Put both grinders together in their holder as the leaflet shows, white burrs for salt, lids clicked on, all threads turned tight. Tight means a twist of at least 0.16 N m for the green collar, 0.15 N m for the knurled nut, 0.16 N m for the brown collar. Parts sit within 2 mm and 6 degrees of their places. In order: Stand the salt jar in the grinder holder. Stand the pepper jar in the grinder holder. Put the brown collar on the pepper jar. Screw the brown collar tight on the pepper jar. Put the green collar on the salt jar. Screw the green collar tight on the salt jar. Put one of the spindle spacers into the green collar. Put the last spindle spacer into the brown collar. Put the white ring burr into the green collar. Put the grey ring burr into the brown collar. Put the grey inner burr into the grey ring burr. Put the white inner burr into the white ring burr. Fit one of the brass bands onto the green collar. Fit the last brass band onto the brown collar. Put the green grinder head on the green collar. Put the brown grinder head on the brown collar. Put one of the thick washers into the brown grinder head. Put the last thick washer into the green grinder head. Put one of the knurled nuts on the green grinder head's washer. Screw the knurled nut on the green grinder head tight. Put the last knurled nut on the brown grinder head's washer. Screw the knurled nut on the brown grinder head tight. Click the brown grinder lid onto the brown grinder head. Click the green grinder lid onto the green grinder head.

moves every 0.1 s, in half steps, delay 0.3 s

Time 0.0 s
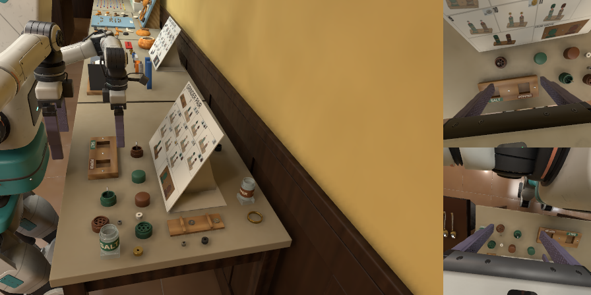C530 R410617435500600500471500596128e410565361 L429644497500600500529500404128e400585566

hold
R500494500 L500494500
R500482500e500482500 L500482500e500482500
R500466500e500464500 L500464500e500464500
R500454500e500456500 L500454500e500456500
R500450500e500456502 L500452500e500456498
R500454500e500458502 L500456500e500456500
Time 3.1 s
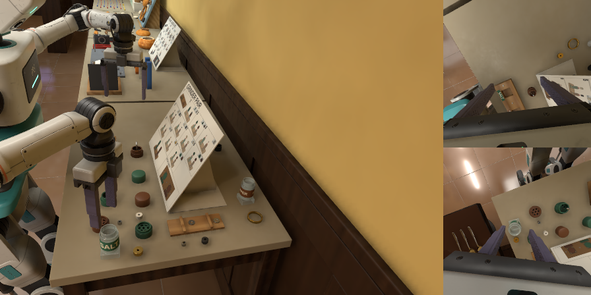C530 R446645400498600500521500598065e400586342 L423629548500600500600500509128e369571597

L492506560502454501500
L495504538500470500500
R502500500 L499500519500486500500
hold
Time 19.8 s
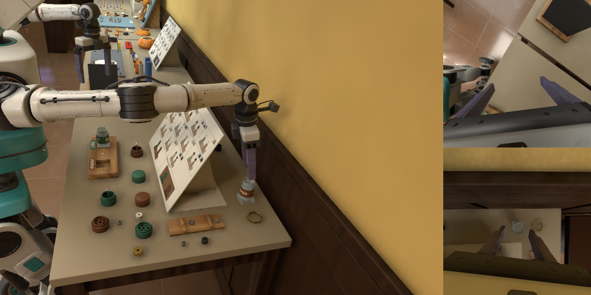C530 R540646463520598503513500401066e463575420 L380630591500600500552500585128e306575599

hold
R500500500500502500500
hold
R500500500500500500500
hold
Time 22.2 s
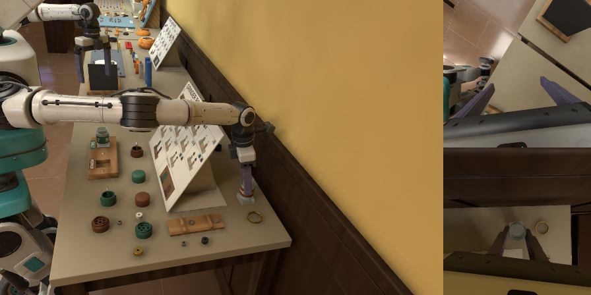C530 R539661462521598502512500401045e464581419 L380630591500600500552500585128e306575599

R497488503500498500500
R494472510500494500500
R489444521500488500500
R480418536500482500500
R473402548500474500500
R468394555500470500500
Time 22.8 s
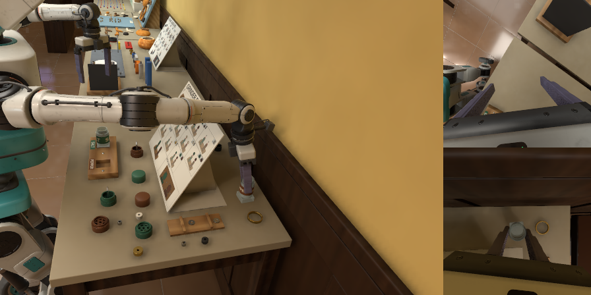C530 R539659463521598503514500401045e464579419 L380630591500600500552500585128e306575599

R465392558500468500500
R465392560500468500500
R467394558500468502500
R467394558500468502500e485454549
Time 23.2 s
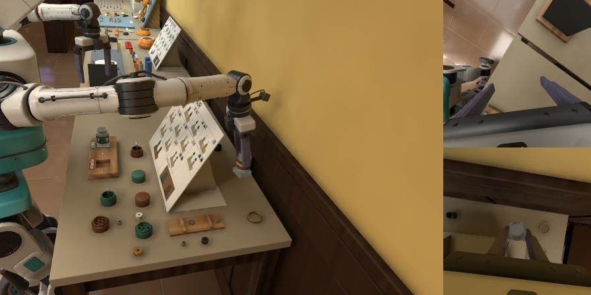C530 R533638472520598507532500405045e462571420 L380630591500600500552500585128e306575599

R465394558500468500500
R465392558500468498500
R465398556500466500500
R460406555500464500500
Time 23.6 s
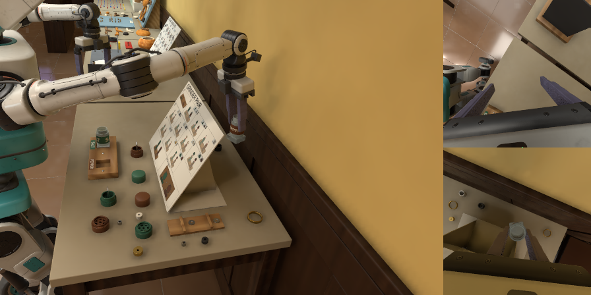C530 R526614486517598512555500416045e460561428 L380630591500600500552500585128e306575599

R448428548500458500500
R433452539500450500500
R420476528500442500500
R413494522500436500500
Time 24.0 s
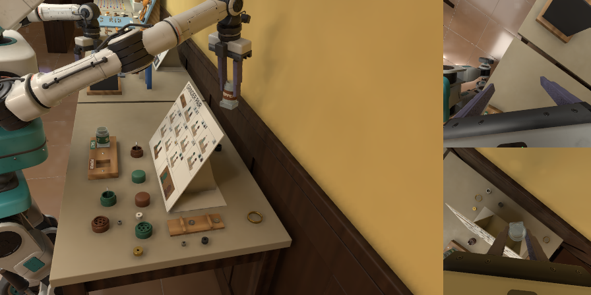C530 R517591498513598516575500434045e454553443 L380630591500600500552500585128e306575599

R408500521500434502500
R408500521500434502500
R406500519500434502500
R406500519500434502500e497496488
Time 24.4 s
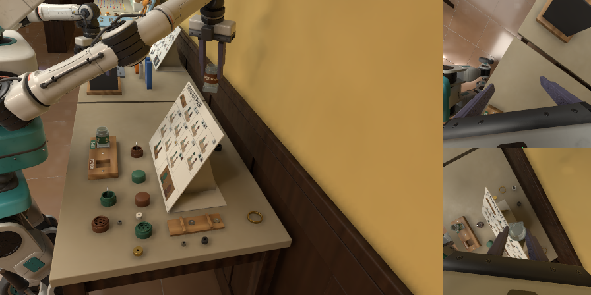C530 R500585505507598520596499472045e453549438 L380630591500600500552500585128e306575599

R408500519500434502500
R408500519500434502500
R409506516499436502500
R410512512499438502500
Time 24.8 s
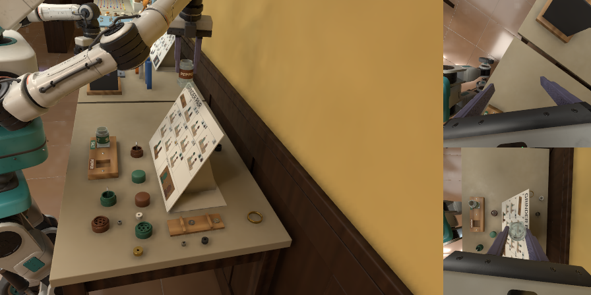C530 R479585510496598520597499523045e453549434 L380630591500600500552500585128e306575599

R417532498500444500500
R426556483500452500500
R435580471500460502500
R439596462500464502500e522540457
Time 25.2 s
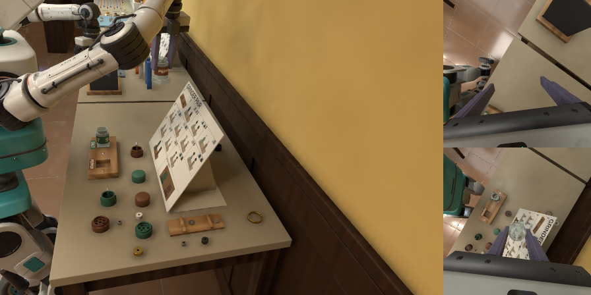C530 R459586513486598515574500567045e454550436 L380630591500600500552500585128e306575599

R442602459499464502500e518540458
R442604457499466502500e517542467
R440604457499466502500e516544471
R440602459500466502500e514544480
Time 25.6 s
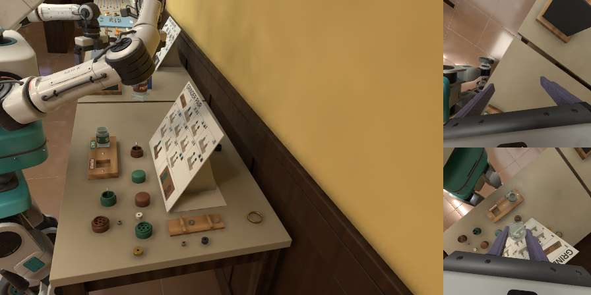C530 R444603507483598510548499588045e458557428 L380630591500600499552500585128e306575599

R442602459500466502500e511542487
R444600458498466500500
R450590465500470500500
R460576471500476500500
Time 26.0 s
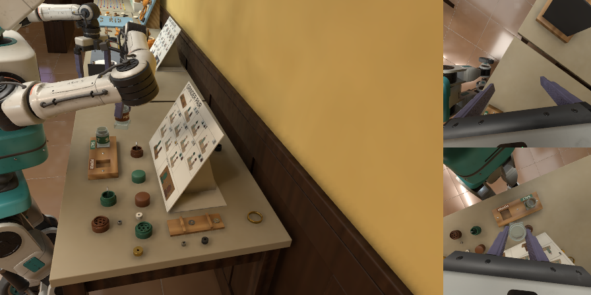C530 R430626498480598505522499597045e461567422 L380630591500600499552500585128e306575599

R472556480500484502500
R483538490500490502500
R492520494
R497510497
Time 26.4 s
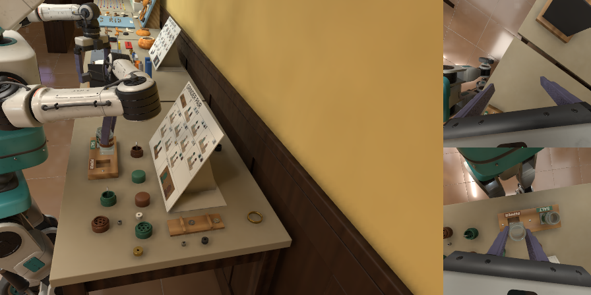C530 R419646490480598500499500600045e463575422 L380630591500600500552500585128e306575599

hold
R500500500500498500500
R500498500
hold
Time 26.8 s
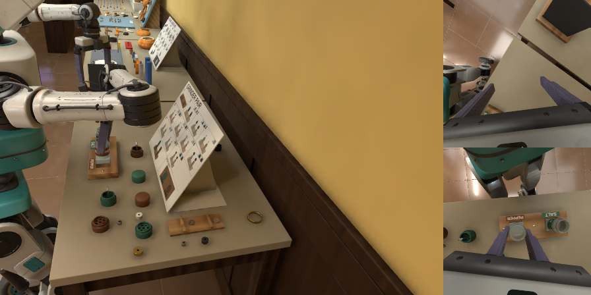C530 R417652488479598499495500600045e464578422 L380630591500600500552500585128e306575599

hold
R500500500
R500504500
R500506498
R498508499
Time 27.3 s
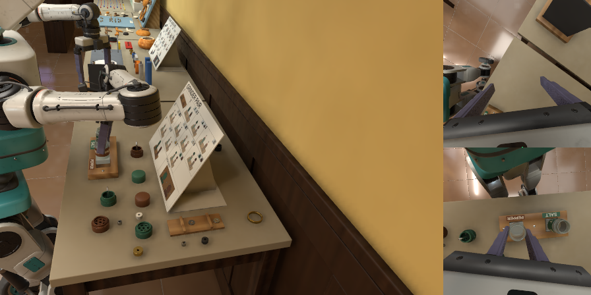C530 R417652488479598499494500600045e464578422 L380630591500600500552500585128e306575599

R500510500
R500512500
R500512500e499498504
R500510500
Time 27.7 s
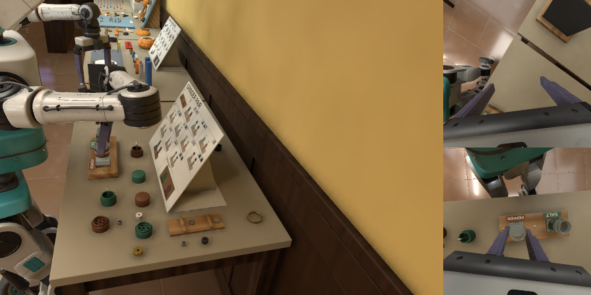C530 R417654488479598499494500600045e464579422 L380630591500600500552500585128e306575599

R500508500
R500510500
R500510500
R500510500
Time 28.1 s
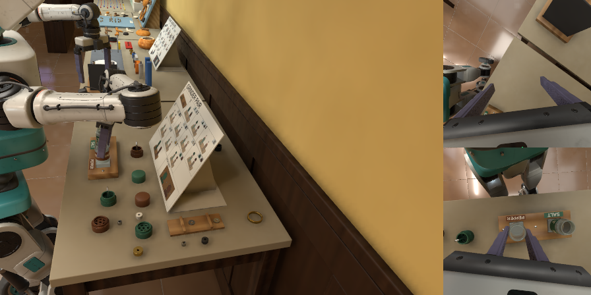C530 R417656488479598499494500600045e464579422 L380630591500600500552500585128e306575599

R500510500
hold
hold
R500504500500500500511
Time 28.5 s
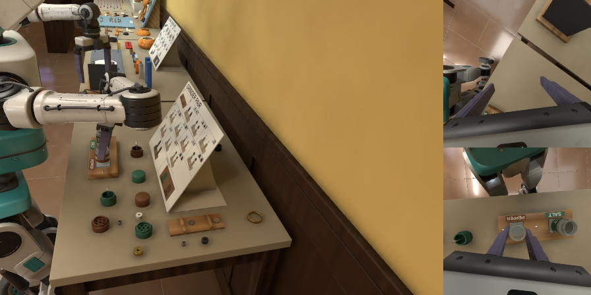C530 R417659488479598499494500600045e464581423 L380630591500600500552500585128e306575599

hold
hold
hold
hold
hold
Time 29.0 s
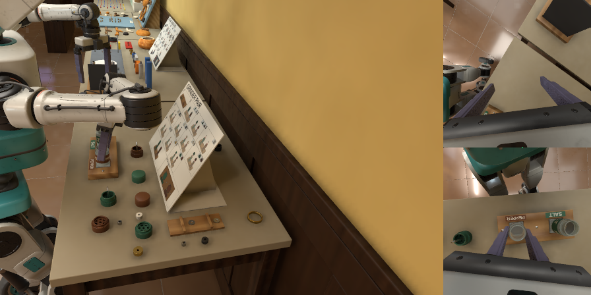C530 R417659488479598499494500600045e464581423 L380630591500600500552500585128e306575599

R500496500500500500507
R500486500
R500474502
R503458503500498498500
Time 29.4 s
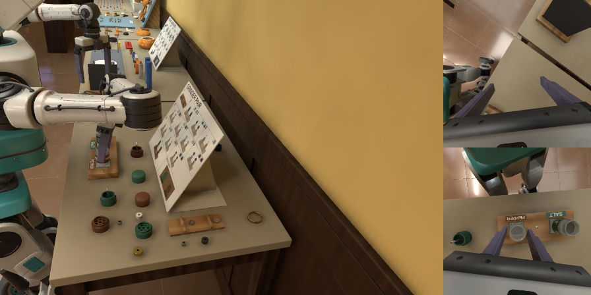C530 R417660488479598499494500600063e464581423 L380630591500600500552500585128e306575599

R512446514501494496500
R529448534500486492500
R549460556501476487500
R564486577502466485500e494482567
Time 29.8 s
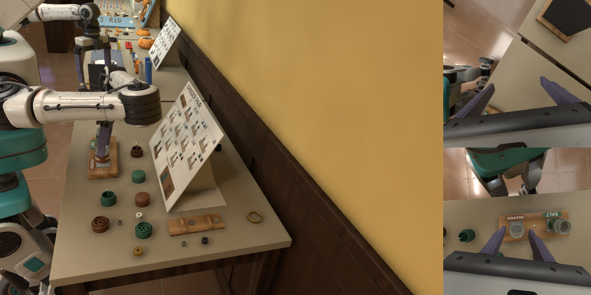C530 R417652489480598499493500600063e464578423 L380630591500600500552500585128e306575599

R571514585504462483500e493494572
R565538579506466482500
R553552565507474486500
R535546543506482490500
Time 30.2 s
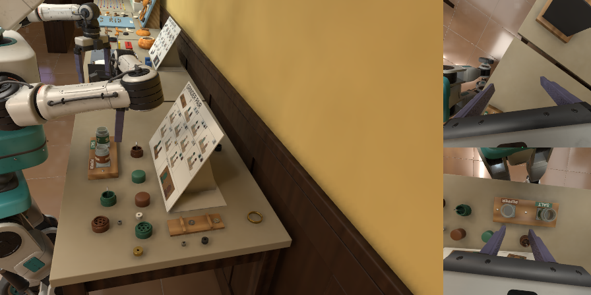C530 R429646503490599497472500596063e463573433 L380630591500600500552500585128e306575599

R518532522504490493500
R508516506
hold
R500500500
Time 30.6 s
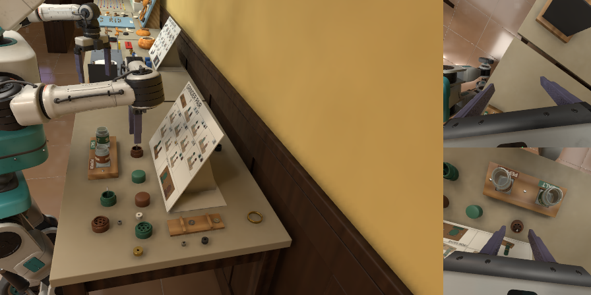C530 R439655515499600499455500589063e462577444 L380630591500600500552500585128e306575599

hold
hold
R500512500
R500524500
R500538500
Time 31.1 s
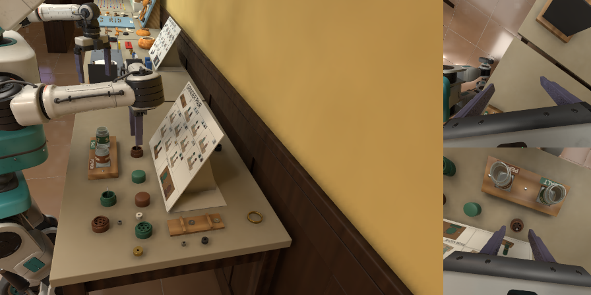C530 R439657516500600500455500589063e462578445 L380630591500600500552500585128e306575599

R500548500
R500550500
R500546500
R500532500
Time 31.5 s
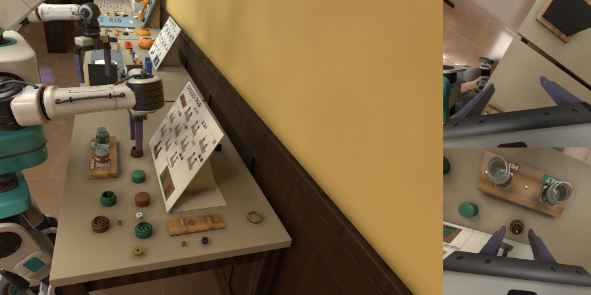C530 R439663516500600500455500589063e462581445 L380630591500600500552500585128e306575599

R500520500
hold
R500502500
R500500500500500500475
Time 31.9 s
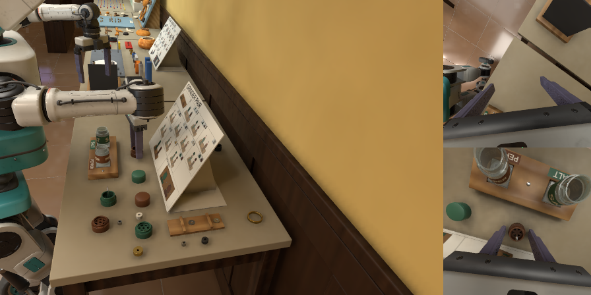C530 R439672515500600500455500589063e462586446 L380630591500600500552500585128e306575599

hold
hold
hold
hold
hold
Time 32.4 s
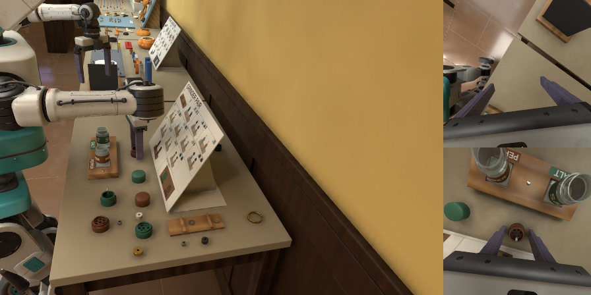C530 R439672516500600500455500589053e462586447 L380630591500600500552500585128e306575599

R500498498
R499490496
R494476493500502500500
R483456482500506500500e502470483
R473438467500510500500e503458470
R462426454498512500500e502458467
